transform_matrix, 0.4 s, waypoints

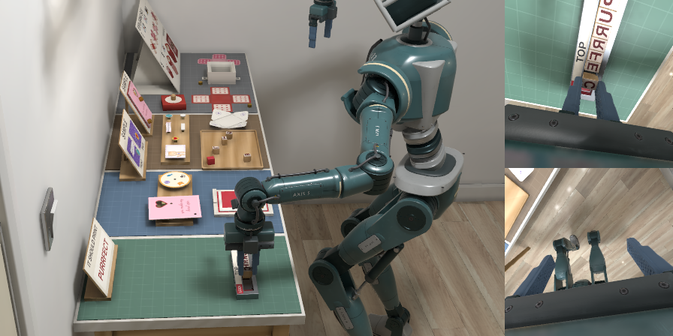R 382 -153 304, 0 0 -100, 0 -100 0, 110. L 136 740 53, -1 0 -100, -81 -59 0, 21. Base. Camera -454 1845 1069, 41 -76 -51, -87 -49 4
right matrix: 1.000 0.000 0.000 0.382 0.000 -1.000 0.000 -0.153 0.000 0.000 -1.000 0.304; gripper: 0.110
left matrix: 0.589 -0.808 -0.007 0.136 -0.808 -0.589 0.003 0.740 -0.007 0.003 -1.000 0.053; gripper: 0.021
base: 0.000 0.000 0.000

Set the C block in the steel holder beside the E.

left matrix: 0.589 -0.808 -0.005 0.138 -0.808 -0.589 0.004 0.741 -0.006 0.002 -1.000 0.039; gripper: 0.013
